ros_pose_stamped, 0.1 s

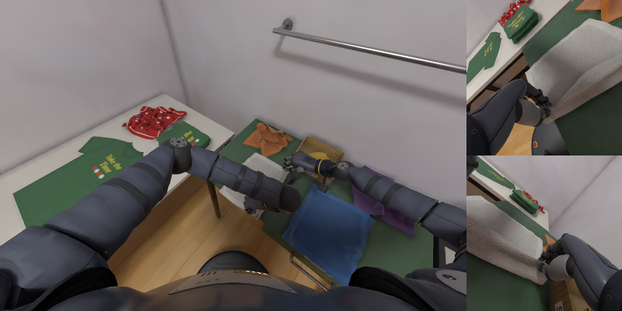R 522 -249 853, 26 31 -92, 59 70 40, 0, tips 17 41 124, 20 55 127, 3 52 125, -12 47 119, -28 54 109. L 345 -99 852, -11 -13 -99, -64 -75 17, 0, tips 15 -40 124, 23 -54 126, 5 -56 126, -12 -46 119, -28 -49 109. Base. Head 0 52. Camera 126 0 1456, 62 0 -79, 0 -100 0
right_pose: {position: {x: 0.5216, y: -0.2491, z: 0.8525}, orientation: {x: 0.336, y: 0.919, z: 0.193, w: 0.070}}
right_gripper: {position: 0.0000}
right_thumb: {thumb_x: 0.0168, thumb_y: 0.0411, thumb_z: 0.1237}
right_index: {index_x: 0.0204, index_y: 0.0555, index_z: 0.1267}
right_middle: {middle_x: 0.0030, middle_y: 0.0519, middle_z: 0.1248}
right_ring: {ring_x: -0.0122, ring_y: 0.0475, ring_z: 0.1193}
right_little: {little_x: -0.0276, little_y: 0.0541, little_z: 0.1086}
left_pose: {position: {x: 0.3449, y: -0.0987, z: 0.8524}, orientation: {x: 0.936, y: -0.343, z: -0.028, w: 0.078}}
left_gripper: {position: 0.0000}
left_thumb: {thumb_x: 0.0146, thumb_y: -0.0400, thumb_z: 0.1236}
left_index: {index_x: 0.0226, index_y: -0.0538, index_z: 0.1260}
left_middle: {middle_x: 0.0049, middle_y: -0.0560, middle_z: 0.1259}
left_ring: {ring_x: -0.0121, ring_y: -0.0464, ring_z: 0.1194}
left_little: {little_x: -0.0276, little_y: -0.0494, little_z: 0.1092}
base: {forward: 0.0000, left: 0.0000, turn_left: 0.000}
head: {pan: -0.001, tilt: 0.907}

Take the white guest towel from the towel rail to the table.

right_pose: {position: {x: 0.5126, y: -0.2605, z: 0.8392}, orientation: {x: 0.336, y: 0.921, z: 0.184, w: 0.069}}
right_gripper: {position: 0.0003}
right_thumb: {thumb_x: 0.0191, thumb_y: 0.0725, thumb_z: 0.1072}
right_index: {index_x: 0.0194, index_y: 0.0315, index_z: 0.1157}
right_middle: {middle_x: 0.0044, middle_y: 0.0437, middle_z: 0.1204}
right_ring: {ring_x: -0.0122, ring_y: 0.0473, ring_z: 0.1192}
right_little: {little_x: -0.0277, little_y: 0.0542, little_z: 0.1086}
left_pose: {position: {x: 0.3352, y: -0.1098, z: 0.8393}, orientation: {x: 0.936, y: -0.343, z: -0.026, w: 0.072}}
left_thumb: {thumb_x: 0.0201, thumb_y: -0.0717, thumb_z: 0.1073}
left_index: {index_x: 0.0195, index_y: -0.0334, index_z: 0.1160}
left_middle: {middle_x: 0.0050, middle_y: -0.0447, middle_z: 0.1205}
left_ring: {ring_x: -0.0120, ring_y: -0.0461, ring_z: 0.1192}
left_little: {little_x: -0.0275, little_y: -0.0498, little_z: 0.1092}
head: {pan: 0.001, tilt: 0.907}
